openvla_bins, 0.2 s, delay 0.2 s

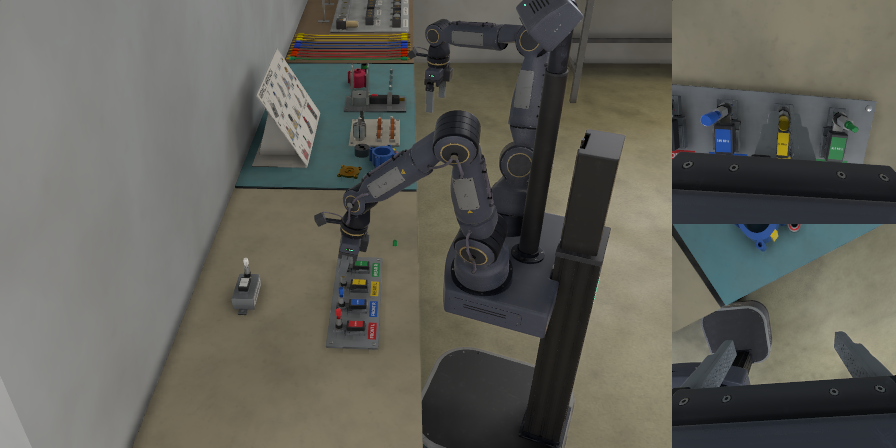R 320 -394 2201, 3 82 57, 43 -52 74, 110. L 18 116 1782, -19 80 57, 9 -57 82, 11. Base. Camera 1177, -3 -82 -57

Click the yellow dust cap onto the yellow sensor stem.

128 128 128 128 128 128 255 128 127 127 128 128 128 14 128 128 128
